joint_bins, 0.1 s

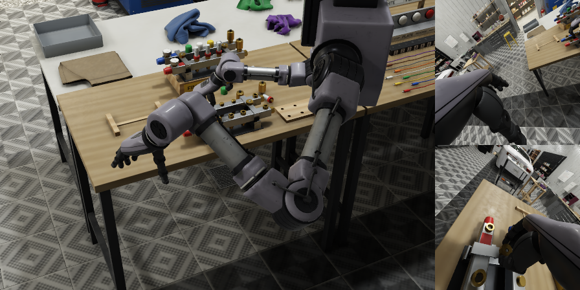R joints -6 23 100 28 -57 -8, 448 -372 94, -1 1 -100, 98 18 -1, 22, tips 15 28 124, 22 65 125, 5 65 125, -12 41 57, -27 39 52. L joints 23 63 119 80 -86 -3, 480 400 458, 0 0 -100, -82 57 0, 96, tips 15 12 123, 26 -105 124, 5 -106 125, -16 -106 122, -40 -102 103. Torso joints 703. Base. Camera 202 1416 1335, 8 -79 -61, -99 -10 -1

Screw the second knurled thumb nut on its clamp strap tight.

130 115 125 92 124 170 18 128 128 128 128 128 128 128 128 128 128 129 127 128 129 127 128 128 128 128 128 128 255 128 128 128 128 128 128 128 128 128 128 128 128 128 128 128 128 128 128 128
